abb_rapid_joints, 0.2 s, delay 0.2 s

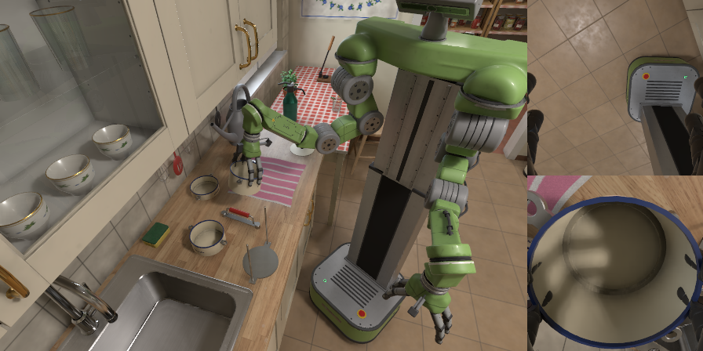R joints 28 -29 85 71 121 152 10, 444 -368 206, 23 -4 -97, 16 99 -1, 119, tips 19 -69 147, 18 66 147, -18 65 147, -18 -67 146. L joints 22 -35 90 58 61 -149 130, 415 330 136, 0 0 -100, 0 -100 0, 126, tips 18 74 147, 18 -74 147, -18 -74 147, -18 74 147. Torso joints 828. Base. Camera 910 357 940, -45 -60 -66, -77 64 -5
T_ROB_R: MoveAbsJ [27.6,-28.8,85.3,71.1,120.6,152.3,10.0], vmax, fine, tool0;
T_ROB_R: g_MoveTo 119.5;
T_ROB_R: Set_thumb [18.7,-69.1,147.2];
T_ROB_R: Set_index [18.4,66.4,146.8];
T_ROB_R: Set_middle [-18.4,65.4,147.1];
T_ROB_R: Set_ring [-18.4,-67.2,146.3];
T_ROB_L: MoveAbsJ [21.6,-34.6,90.4,57.5,61.2,-149.3,129.6], vmax, fine, tool0;
T_ROB_L: g_MoveTo 126.1;
T_ROB_L: Set_thumb [18.4,74.0,146.6];
T_ROB_L: Set_index [18.4,-74.1,146.5];
T_ROB_L: Set_middle [-18.4,-74.1,146.5];
T_ROB_L: Set_ring [-18.4,74.1,146.5];
Set_torso [827.8];
Set_base [0.0,0.0,0.0];

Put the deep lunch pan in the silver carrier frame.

T_ROB_R: MoveAbsJ [13.1,-15.3,82.9,62.1,114.9,155.2,20.0], vmax, fine, tool0;
T_ROB_R: g_MoveTo 104.5;
T_ROB_R: Set_thumb [18.4,-53.3,150.6];
T_ROB_R: Set_index [18.4,36.3,149.7];
T_ROB_R: Set_middle [-18.4,36.4,150.1];
T_ROB_R: Set_ring [-18.4,-33.2,150.3];
T_ROB_L: MoveAbsJ [21.7,-34.7,90.4,57.5,61.2,-149.3,129.5], vmax, fine, tool0;
Set_base [0.1,0.0,0.0];
